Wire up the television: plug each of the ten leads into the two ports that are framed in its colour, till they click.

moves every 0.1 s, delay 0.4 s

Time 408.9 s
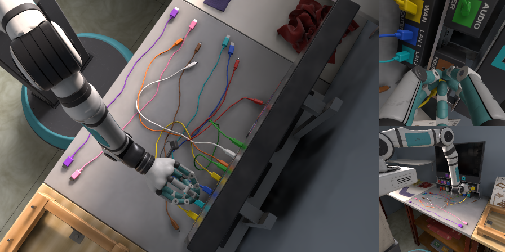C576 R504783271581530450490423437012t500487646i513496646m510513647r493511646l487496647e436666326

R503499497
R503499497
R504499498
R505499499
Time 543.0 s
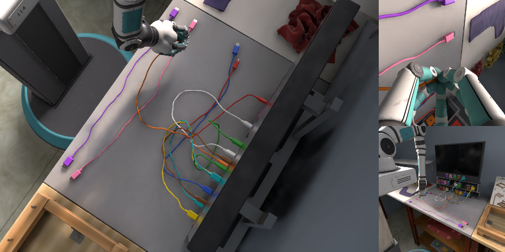C576 R497794394562573527578445469005t500483645i505495642m506506644r495504643l484499644e465647374

R514496479500519494500t500512493i488508491m490487489r511488489l518499490
R515498478500519494500t500513492i487508490m489487488r512487488
R516499478500518495500t500515491i485509488m488485486r513485486l521499488
R517501478499518495500t500517490i482509486m486483484r515483483l524500486
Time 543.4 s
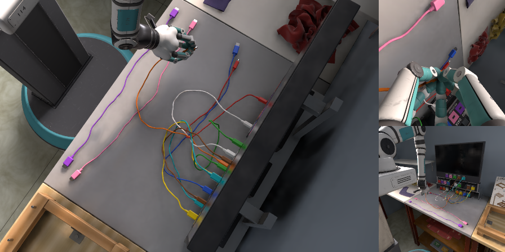C576 R503791384573567510562441448005t500483645i505495642m506506644r495504644l484499644e466647375

R518503478499519494500i481510485m486482483r515482482l525503484
R521505477499519494500
R523508476498519495500l524503483
R524510476498518496500
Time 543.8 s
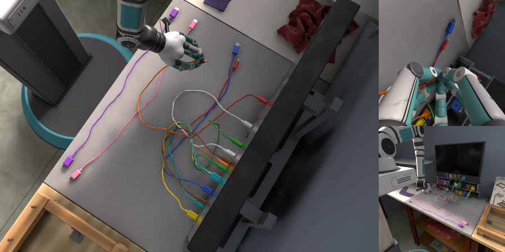C576 R511791374578561489540437434005t500483645i505495642m505506643r495503644l484499644e468651379

R525511477498517496500
R526512477498515496500
R527512478498513497500
R525511480498510498500
